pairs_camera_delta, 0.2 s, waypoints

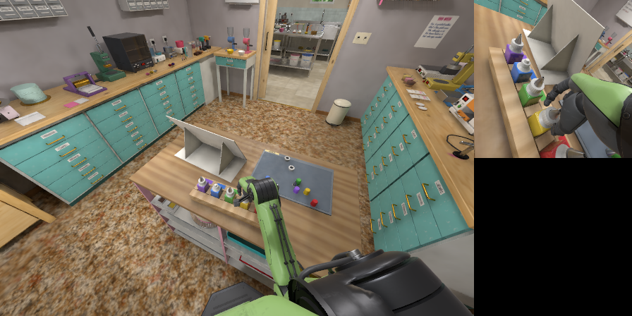R 35 163 670, 0 70 72, -27 -69 67, 15, tips -1 25 125, 32 66 126, 6 44 70, -10 41 62. Base. Head -17 46. Camera 709, 0 -70 -72

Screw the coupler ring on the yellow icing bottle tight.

position x=+0 y=+0 z=+0 rotation rx=+0.0 ry=+0.0 rz=+0.0 grip=-14 thumb thumb_x=+4 thumb_y=+12 thumb_z=-1 index index_x=-3 index_y=-11 index_z=-2 middle middle_x=+0 middle_y=+0 middle_z=+0 ring ring_x=+0 ring_y=+0 ring_z=+0 | base forward=+0 left=+0 turn_left=+0.0
